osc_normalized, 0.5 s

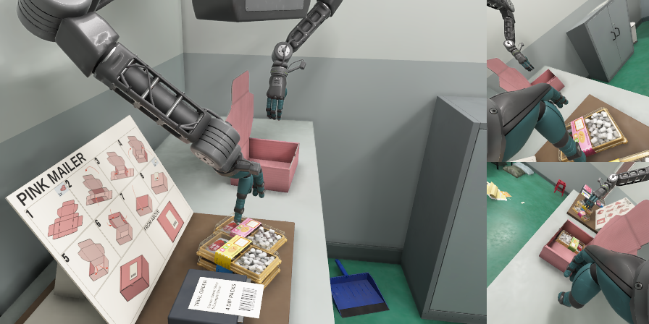R 85 -279 950, 7 -13 -99, -42 89 -15, 31, tips 15 24 124, 21 70 125, 3 69 125, -13 71 122. L -228 261 916, 2 -7 -100, -24 97 -8, 96, tips 15 9 124, 21 -102 125, 4 -103 125, -13 -103 122. Base. Camera -717 851 1358, 60 -69 -40, -75 -66 1

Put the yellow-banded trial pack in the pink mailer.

[0.000, 0.000, 0.000, 0.000, 0.000, 0.000, 0.36, 0.000, 0.000, 0.000, 0.000, 0.000, 0.000, 0.000, 0.000, 0.000, 0.000, 0.000, 0.000, -0.340, 0.574, -0.025, 0.001, 0.006, -0.146, -1.00, 0.000, 0.000, 0.000, 0.000, 0.000, 0.000, 0.000, 0.000, 0.000, 0.000, 0.000, 0.000, 0.000, 0.000, 0.000]
